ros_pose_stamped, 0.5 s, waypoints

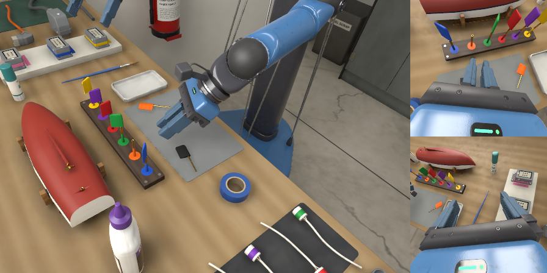R 590 -183 159, 72 28 -64, 36 -93 0, 94. L 635 182 62, 60 -35 -72, -50 -87 1, 16. Camera 925 551 523, -53 -46 -71, -72 69 8
right_pose: {position: {x: 0.5901, y: -0.1826, z: 0.1587}, orientation: {x: -0.891, y: -0.164, z: -0.416, w: 0.079}}
right_gripper: {position: 0.0940}
left_pose: {position: {x: 0.6346, y: 0.1824, z: 0.0623}, orientation: {x: 0.896, y: -0.237, z: 0.361, w: 0.101}}
left_gripper: {position: 0.0157}

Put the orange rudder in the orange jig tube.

right_pose: {position: {x: 0.5903, y: -0.1828, z: 0.1585}, orientation: {x: -0.891, y: -0.164, z: -0.416, w: 0.079}}
left_pose: {position: {x: 0.5866, y: 0.1034, z: 0.0575}, orientation: {x: 0.921, y: -0.372, z: 0.094, w: 0.060}}
